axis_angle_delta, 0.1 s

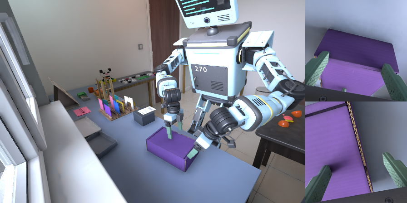R 548 78 84, 2 11 -99, -99 -11 -3, 88. L 584 222 85, 6 -45 -89, 99 14 0, 89. Base. Camera 1028 475 552, -59 -69 -41, -74 67 -7

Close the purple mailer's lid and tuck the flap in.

right position: -0.2 0.4 -0.5; rotation: 0.36 0.77 0.52 1.6; gripper: 8.8
left position: -0.4 0.1 -1.5; rotation: 0.67 0.47 -0.57 1.4; gripper: 9.0
base: 0.0 0.0 0.0
